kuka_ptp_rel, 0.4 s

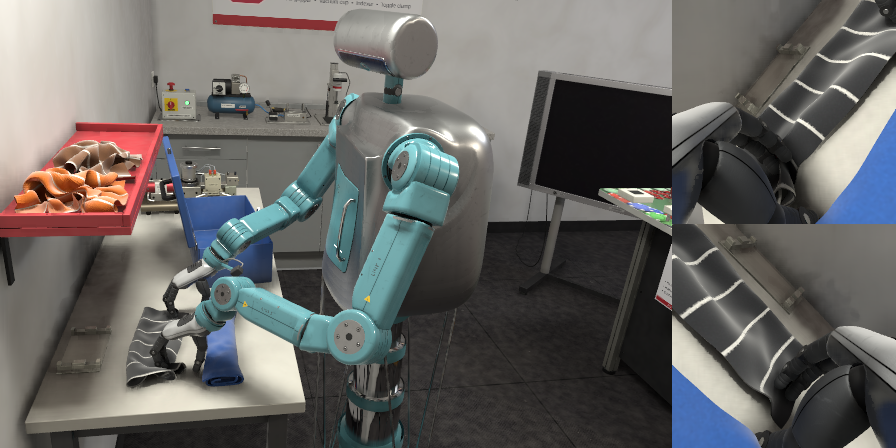R joints 24 25 -52 98 -1 -67 55, 458 -123 18, 6 0 -100, 100 3 6, 45, tips 15 16 124, 21 77 126, 4 76 125. L joints 23 21 -47 95 7 -59 35, 466 93 18, 5 -2 -100, -96 27 -6, 49, tips 15 -16 124, 21 -81 124, 5 -78 125. Torso joints 440. Base. Camera 405 1156 768, -21 -90 -37, -98 20 6

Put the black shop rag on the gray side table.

R: GRIP(45.1)
L: GRIP(47.0)
L: SET_index({index_x 1.4, index_y 5.7, index_z 2.4})
L: SET_middle({middle_x -0.2, middle_y 3.7, middle_z 1.0})
